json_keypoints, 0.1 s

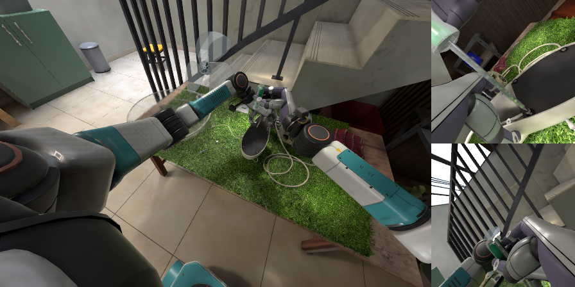R 622 158 274, 3 99 -12, 96 1 28, 14, tips 16 32 122, 21 62 123, 4 60 123, -13 59 119, -27 59 108. L 697 130 94, 20 -15 -97, -13 97 -18, 71, tips 15 -6 122, 21 -96 121, 3 -88 123, -13 -86 120, -28 -88 105. Camera 174 42 543, 53 35 -77, 55 -84 0
{"right": {"points": [618.4, 39.1, 289.4, 605.6, 158.0, 269.7, 638.3, 158.2, 279.3], "thumb": [16.1, 31.6, 121.6], "index": [21.1, 61.5, 122.6], "middle": [4.0, 59.8, 122.9], "ring": [-12.6, 59.2, 118.8], "little": [-27.4, 58.6, 107.6]}, "left": {"points": [673.2, 148.7, 210.0, 691.0, 174.7, 85.5, 703.1, 85.9, 102.2], "thumb": [14.9, -5.9, 122.4], "index": [21.3, -96.0, 121.3], "middle": [3.3, -88.1, 123.0], "ring": [-12.6, -86.2, 119.6], "little": [-27.6, -88.0, 104.6]}}

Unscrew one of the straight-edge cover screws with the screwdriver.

{"right": {"points": [644.9, 41.5, 289.3, 613.2, 155.4, 266.5, 632.0, 160.0, 272.0], "thumb": [14.2, 56.7, 110.9], "index": [20.8, 45.1, 117.5], "middle": [4.0, 57.8, 122.1], "ring": [-12.0, 53.7, 117.0]}, "left": {"points": [673.4, 148.9, 208.7, 692.1, 167.7, 85.6, 702.4, 93.4, 99.5], "thumb": [16.9, -21.0, 121.7], "index": [21.5, -90.9, 122.3], "middle": [3.8, -81.3, 122.9], "ring": [-12.6, -85.2, 119.6], "little": [-27.6, -88.1, 104.9]}}
